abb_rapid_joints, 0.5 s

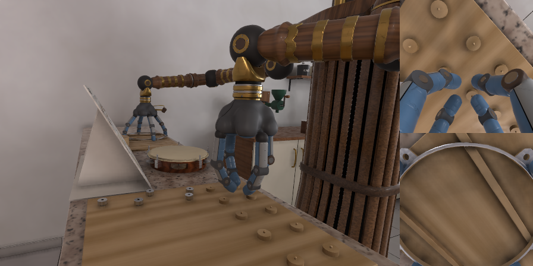R joints 78 85 -96 87 85 -84 0, 629 -638 893, 0 0 -100, 99 16 0, 195, tips 0 -118 174, 118 0 175, 0 117 175, -118 0 175. L joints 58 83 -92 120 83 -92 62, 582 245 936, 0 0 -100, -100 2 0, 28, tips 0 24 179, 24 0 179, 0 -24 179, -23 0 179. Torso joints 293. Base. Camera 864 655 1121, -39 -91 -16, -92 39 3
T_ROB_R: MoveAbsJ [77.9,84.8,-95.8,87.2,85.2,-83.9,0.4], vmax, fine, tool0;
T_ROB_R: g_MoveTo 195.4;
T_ROB_R: Set_thumb [0.0,-118.0,174.4];
T_ROB_R: Set_index [117.7,0.1,174.6];
T_ROB_R: Set_middle [0.2,117.2,175.0];
T_ROB_R: Set_ring [-117.7,-0.4,174.7];
T_ROB_L: MoveAbsJ [57.7,82.9,-92.2,120.4,82.7,-91.7,61.7], vmax, fine, tool0;
T_ROB_L: g_MoveTo 27.8;
T_ROB_L: Set_thumb [0.0,23.8,178.8];
T_ROB_L: Set_index [23.7,0.0,179.0];
T_ROB_L: Set_middle [0.0,-23.6,178.9];
T_ROB_L: Set_ring [-23.1,0.0,179.0];
Set_torso [293.0];
Set_base [0.0,0.0,0.0];

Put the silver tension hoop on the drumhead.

T_ROB_R: MoveAbsJ [77.9,85.3,-95.1,87.5,85.6,-84.7,0.6], vmax, fine, tool0;
T_ROB_R: Set_thumb [0.0,-106.9,177.9];
T_ROB_R: Set_index [98.7,0.3,180.7];
T_ROB_R: Set_middle [0.2,98.1,181.8];
T_ROB_R: Set_ring [-98.4,0.6,181.7];
T_ROB_L: g_MoveTo 27.6;
T_ROB_L: Set_thumb [0.0,23.5,179.6];
T_ROB_L: Set_index [23.3,0.0,179.2];
T_ROB_L: Set_middle [0.0,-23.6,179.3];
T_ROB_L: Set_ring [-23.4,-0.1,179.1];
